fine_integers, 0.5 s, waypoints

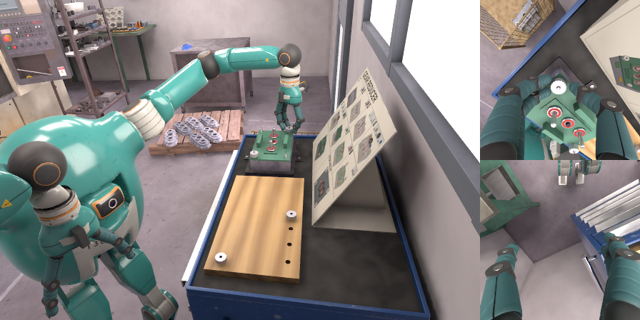R 367 -149 1073, 0 0 -100, 0 100 0, 126, tips 0 -75 146, 12 74 147, -12 74 147. L 353 592 1039, 0 0 -100, 95 -32 0, 27, tips 0 23 145, 12 -21 147, -12 -21 147. Base. Camera 842 -281 1534, -54 66 -52, 80 59 -8
36706,-14942,107334,-1,31398,3,12610,0,-7490,14558,1151,7365,14673,-1151,7365,14673,35344,59244,103941,25546,18278,5,2709,0,2303,14544,1152,-2118,14680,-1152,-2116,14661,0,0,0

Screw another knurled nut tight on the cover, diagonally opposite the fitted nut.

36705,-14939,107333,-2,31394,4,12610,0,-7487,14560,1151,7360,14675,-1152,7360,14675,35277,59386,103949,12281,28912,11,2722,0,2327,14539,1151,-2074,14676,-1151,-2128,14656,7,2,-1
